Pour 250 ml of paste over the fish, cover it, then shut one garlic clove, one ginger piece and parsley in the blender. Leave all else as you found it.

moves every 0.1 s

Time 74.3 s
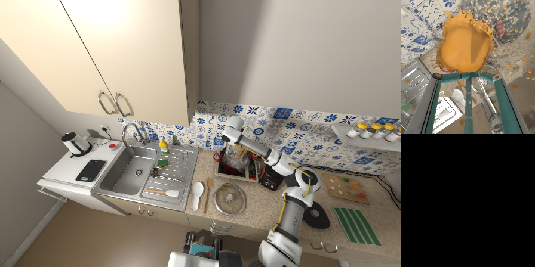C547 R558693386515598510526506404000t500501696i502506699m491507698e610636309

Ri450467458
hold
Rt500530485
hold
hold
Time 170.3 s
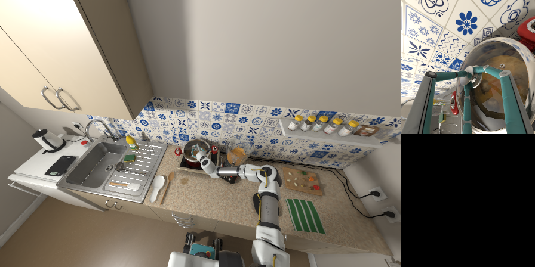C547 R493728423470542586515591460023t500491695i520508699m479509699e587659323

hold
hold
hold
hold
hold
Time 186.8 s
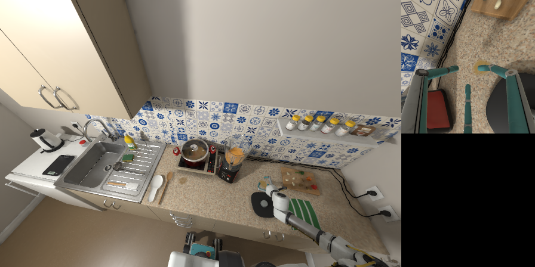C547 R630763361514571569487571431056t500466699i530517699m470517699e649666237

B501452498
B501446497
B500442497
B500440497
B501439497
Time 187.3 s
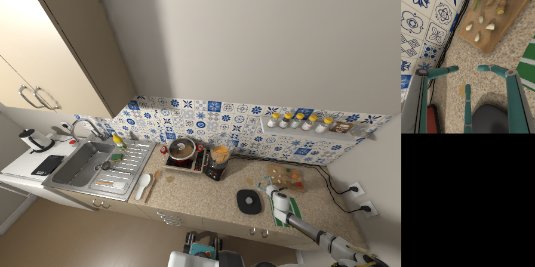C547 R627765357514571569486571431056t500466699i530517699m470517699e644668233

B501441497
B500444497
B500448497
B500454497
B500463498
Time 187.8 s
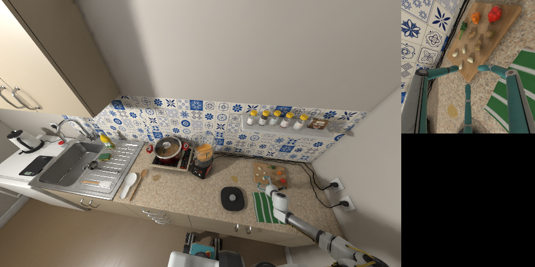C547 R626761363513571569486571431056t500466699i530517699m470517699e644664240

B500472499
B500483499
B500493499
hold
hold
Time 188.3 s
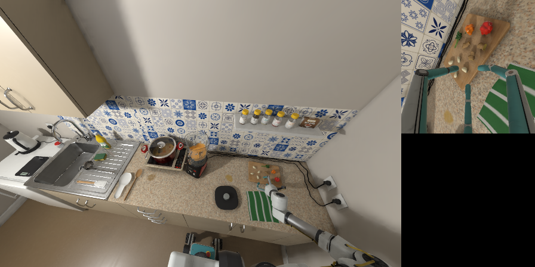C547 R623765362513571570487571431056t500466699i530517699m470517699e642668240

hold
hold
hold
hold
hold
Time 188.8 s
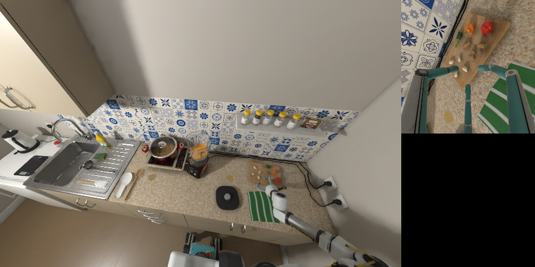C547 R627763363514571569486571431056t500466699i530517699m470517699e644666239

hold
hold
hold
hold
hold
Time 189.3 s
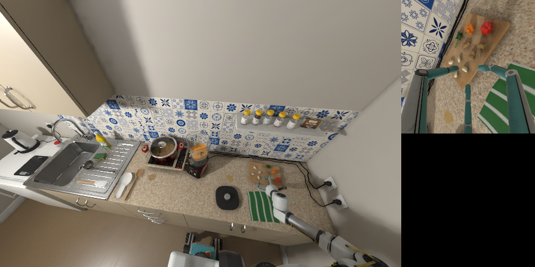C547 R626763363514571569486571431056t500466699i530517699m470517699e644666239

hold
hold
hold
hold
hold
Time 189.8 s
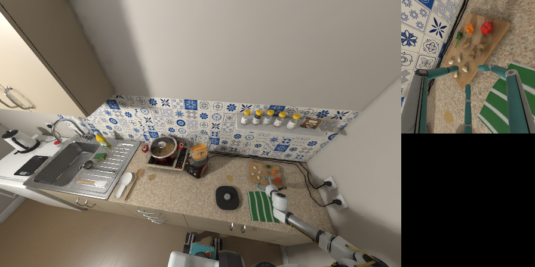C547 R626763363514571569486571431056t500466699i530517699m470517699e644666239

hold
hold
hold
hold
hold
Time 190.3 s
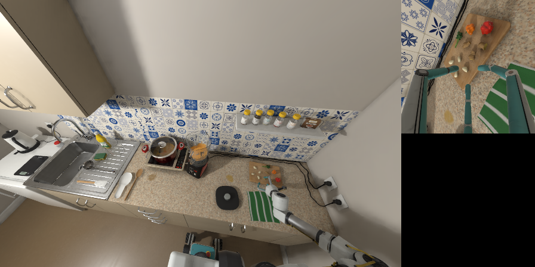C547 R626763363514571569486571431056t500466699i530517699m470517699e644666239

hold
hold
hold
hold
hold
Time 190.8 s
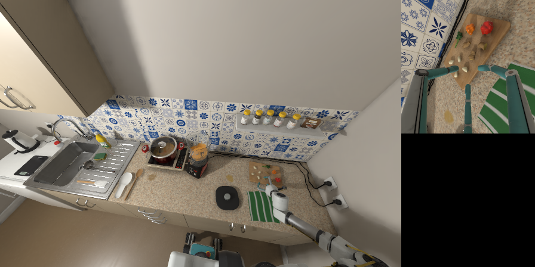C547 R626763363514571569486571431056t500466699i530517699m470517699e644666239

hold
hold
hold
hold
hold
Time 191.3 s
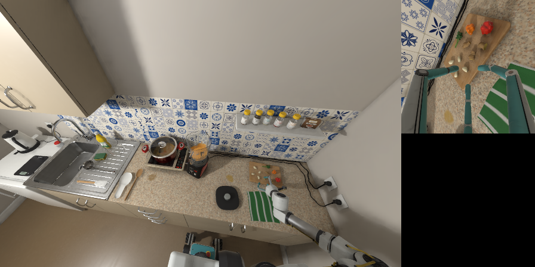C547 R626763363514571569486571431056t500466699i530517699m470517699e644666239

hold
hold
hold
hold
hold
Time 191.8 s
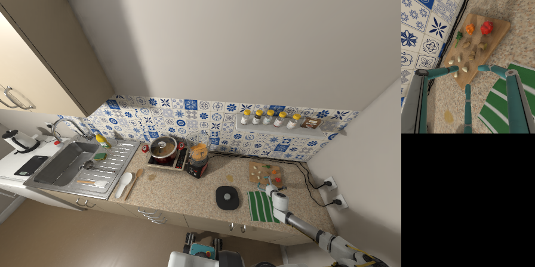C547 R626763363514571569486571431056t500466699i530517699m470517699e644666239

hold
hold
hold
hold
hold
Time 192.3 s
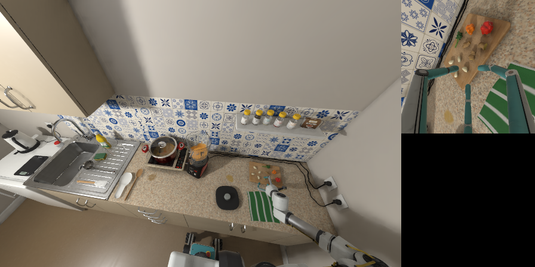C547 R626763363514571569486571431056t500466699i530517699m470517699e644666239

hold
hold
hold
hold
hold
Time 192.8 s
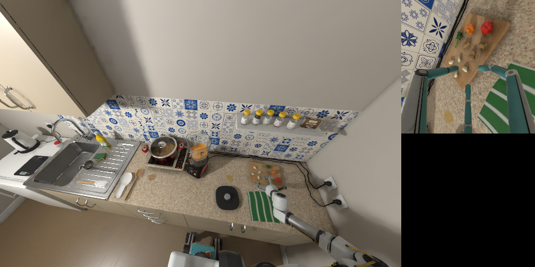C547 R626763363514571569486571431056t500466699i530517699m470517699e644666239

hold
hold
hold
hold
hold
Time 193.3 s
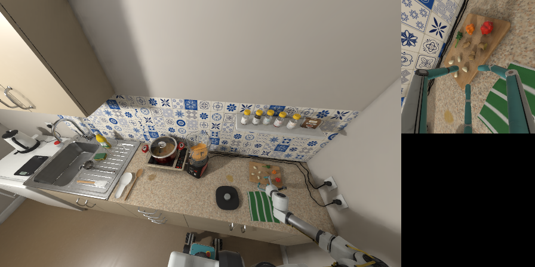C547 R626763363514571569486571431056t500466699i530517699m470517699e644666239

hold
hold
hold
hold
hold
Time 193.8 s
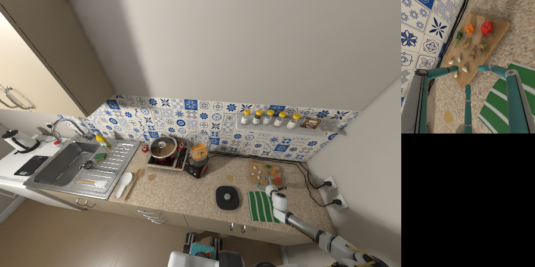C547 R626763363514571569486571431056t500466699i530517699m470517699e644666239

hold
hold
hold
hold
hold
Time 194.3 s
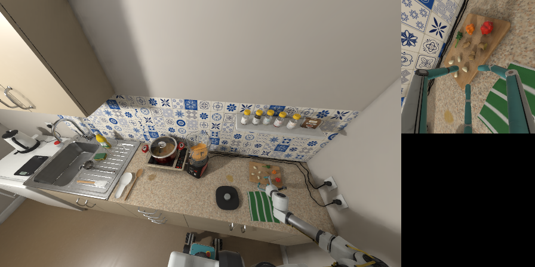C547 R626763363514571569486571431056t500466699i530517699m470517699e644666239

hold
hold
hold
hold
hold
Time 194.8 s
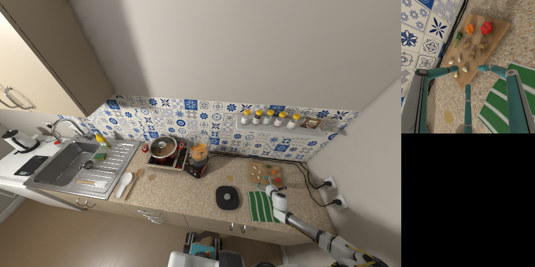C547 R626763363514571569486571431056t500466699i530517699m470517699e644666239

hold
hold
hold
hold
hold
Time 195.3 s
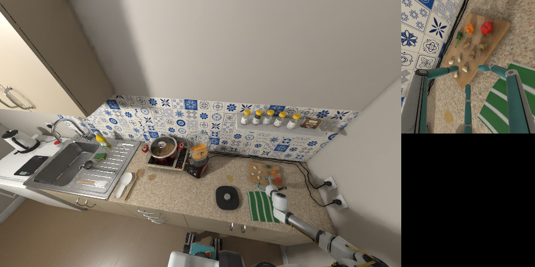C547 R626763363514571569486571431056t500466699i530517699m470517699e644666239

hold
hold
hold
hold
hold
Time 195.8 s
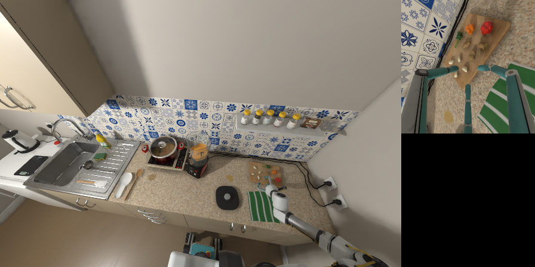C547 R626763363514571569486571431056t500466699i530517699m470517699e644666239

hold
hold
hold
hold
hold
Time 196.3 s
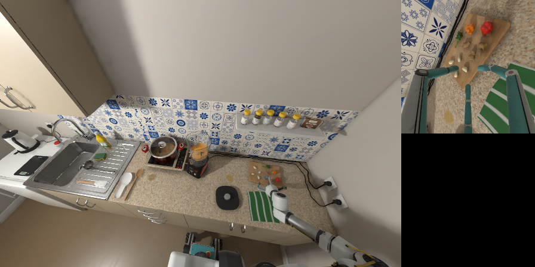C547 R626763363514571569486571431056t500466699i530517699m470517699e644666239

hold
hold
hold
hold
hold
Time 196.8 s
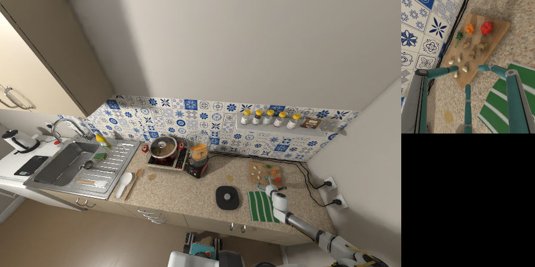C547 R626763363514571569486571431056t500466699i530517699m470517699e644666239

hold
hold
hold
hold
hold
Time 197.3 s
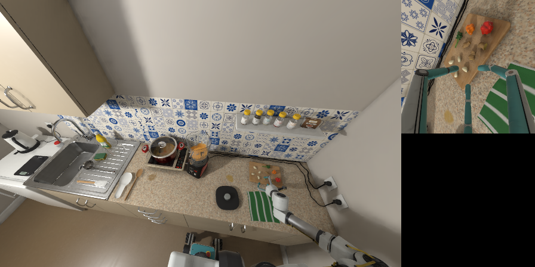C547 R626763363514571569486571431056t500466699i530517699m470517699e644666239

hold
hold
hold
hold
hold
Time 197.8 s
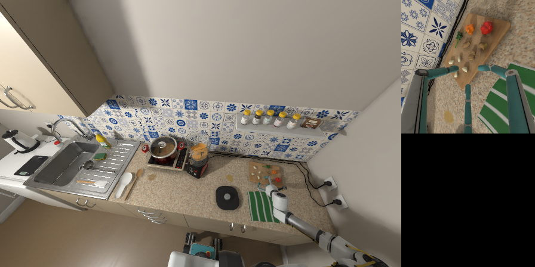C547 R626763363514571569486571431056t500466699i530517699m470517699e644666239

hold
hold
hold
hold
hold
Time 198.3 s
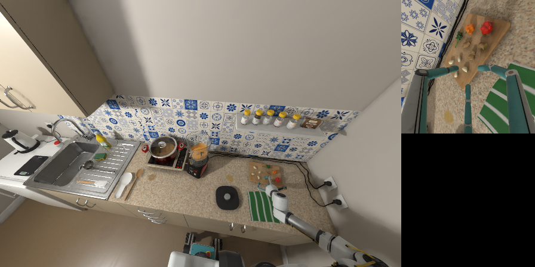C547 R626763363514571569486571431056t500466699i530517699m470517699e644666239

hold
hold
hold
hold
hold
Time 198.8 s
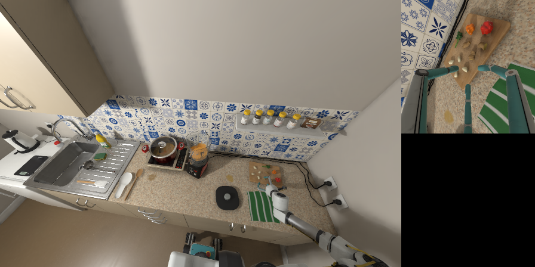C547 R626763363514571569486571431056t500466699i530517699m470517699e644666239

hold
hold
hold
hold
hold
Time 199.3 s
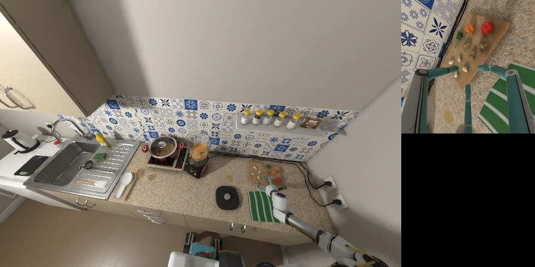C547 R626763363514571569486571431056t500466699i530517699m470517699e644666239

hold
hold
hold
hold
hold
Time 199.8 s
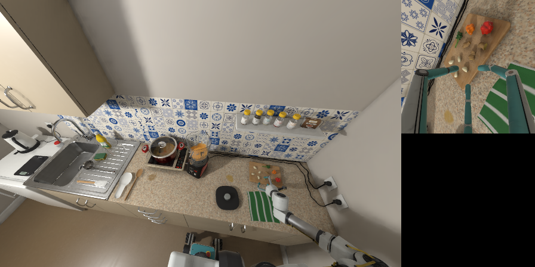C547 R626763363514571569486571431056t500466699i530517699m470517699e644666239

hold
hold
hold
hold
hold
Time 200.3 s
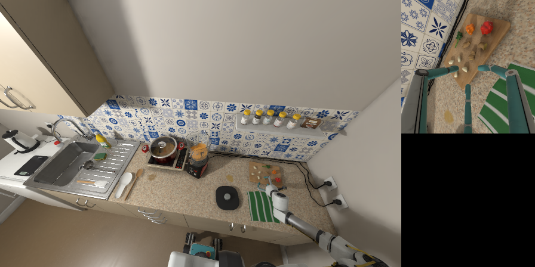C547 R626763363514571569486571431056t500466699i530517699m470517699e644666239

hold
hold
hold
hold
hold
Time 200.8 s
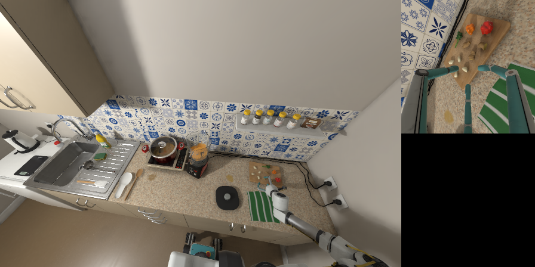C547 R626763363514571569486571431056t500466699i530517699m470517699e644666239

hold
hold
hold
hold
hold
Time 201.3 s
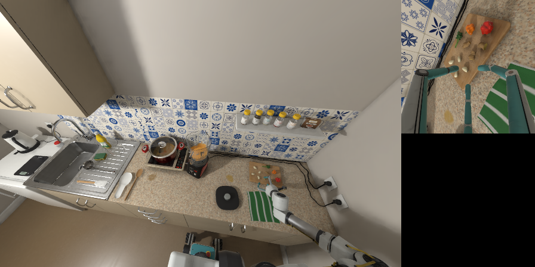C547 R626763363514571569486571431056t500466699i530517699m470517699e644666239

hold
hold
hold
hold
hold
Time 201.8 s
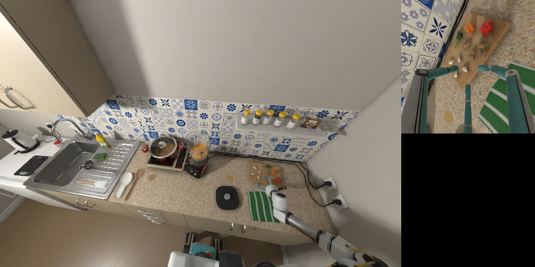C547 R626763363514571569486571431056t500466699i530517699m470517699e644666239

hold
hold
hold
hold
hold
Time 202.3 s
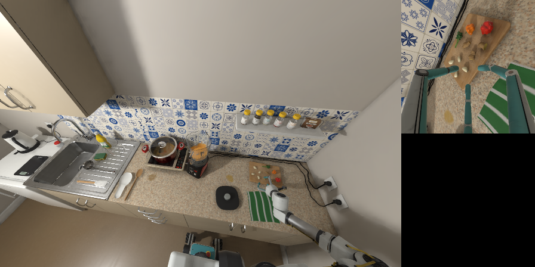C547 R626763363514571569486571431056t500466699i530517699m470517699e644666239

hold
hold
hold
hold
hold
